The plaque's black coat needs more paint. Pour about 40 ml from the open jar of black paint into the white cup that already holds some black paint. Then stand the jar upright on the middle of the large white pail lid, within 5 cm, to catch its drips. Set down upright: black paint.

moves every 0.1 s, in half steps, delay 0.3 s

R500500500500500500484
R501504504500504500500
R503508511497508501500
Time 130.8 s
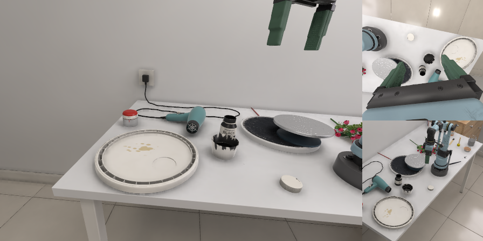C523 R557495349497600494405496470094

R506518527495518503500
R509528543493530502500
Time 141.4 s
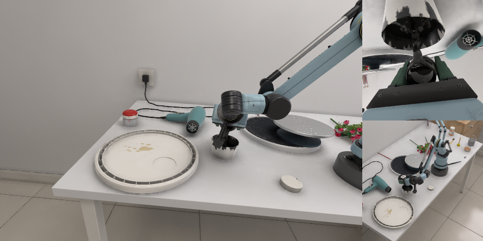C523 R544559391525558577405500531061

hold
hold
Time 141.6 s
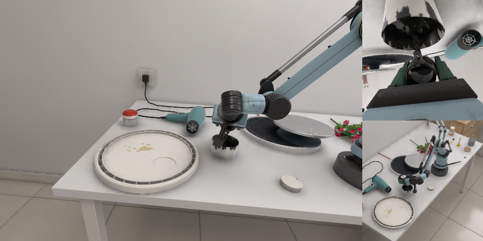C523 R544559391525558577405500531061

hold
hold
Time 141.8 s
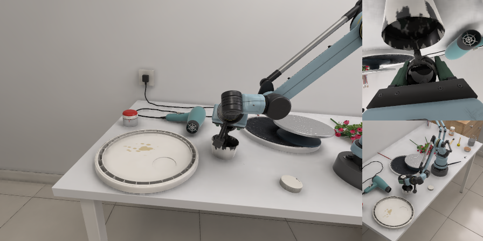C523 R544559391525558577405500531061

R500500500
R501504498491500503500
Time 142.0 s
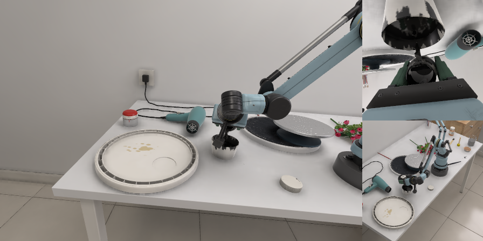C523 R544559391525558577405500531061

R499508497481500506500
R499510496470500509500
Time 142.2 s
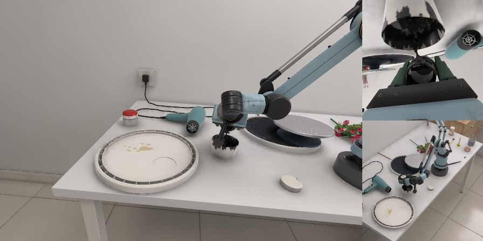C523 R544559391525558577405500531061

R498508493465500512500
R499506491462500513500
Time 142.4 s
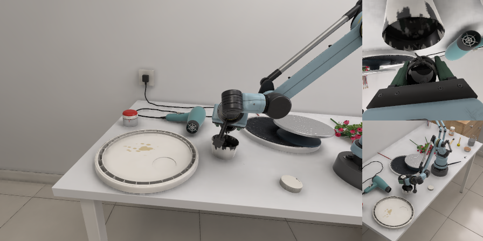C523 R544559391524561575405500531061

R497502491462500513500
R499502496463500511500
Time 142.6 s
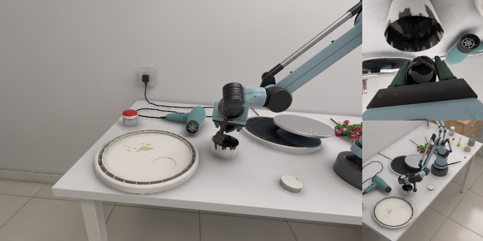C523 R544560390523567571405500531061

R500502500463502511500
R504502506464504513500
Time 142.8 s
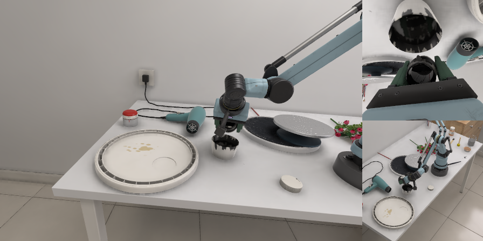C523 R543561389519578559405500531061

R506500506464508513500
R509496505466514514500
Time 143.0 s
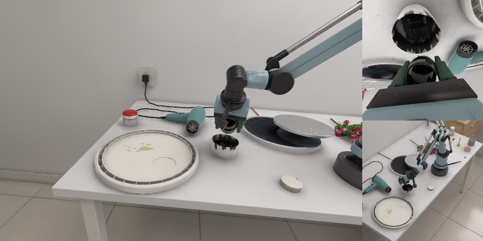C523 R543561389516586549405500531061

R511494499467518512500
R510490495468520513500
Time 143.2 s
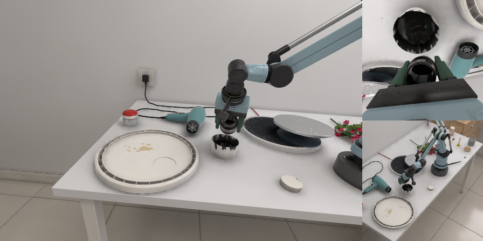C523 R544561389513592538405500533061

R508488488470522513500
R507482485472522514500
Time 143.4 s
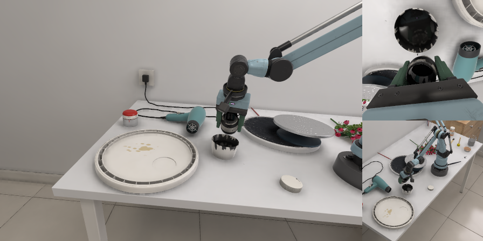C523 R545561390510596526407500537061

R504480482474524515500
R502482480475524517500
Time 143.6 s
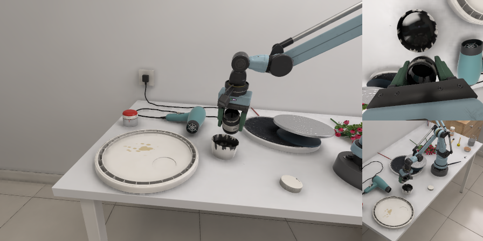C523 R545561389508598518409500542061

R501488479475524517500
R497494478475524519500
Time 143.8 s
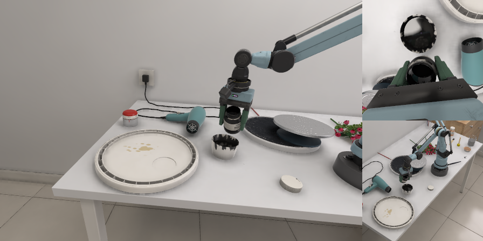C523 R546559388505600508413500548061

R493498477475524519500
R489500475474522521500
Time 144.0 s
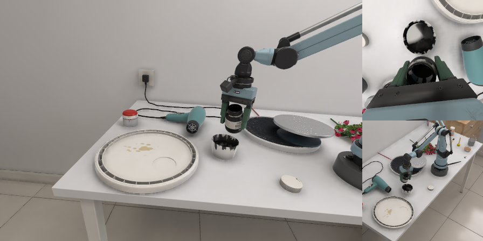C523 R546557386498600497418500557061

R489500477476520522500
R487502481478516522500
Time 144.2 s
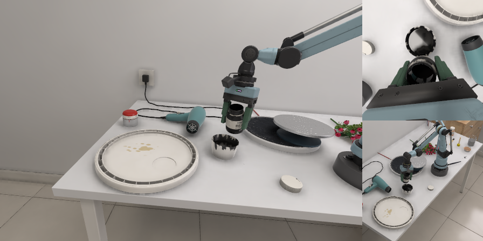C523 R546557384493599491421500562061

R489502484481512519500
R492500491487508513500
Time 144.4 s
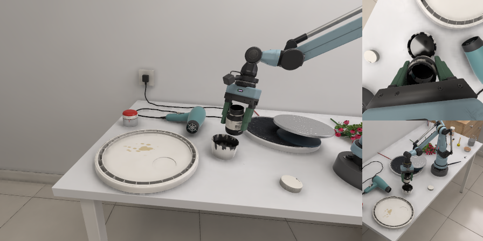C523 R545557381483597482427500569061

hold
hold
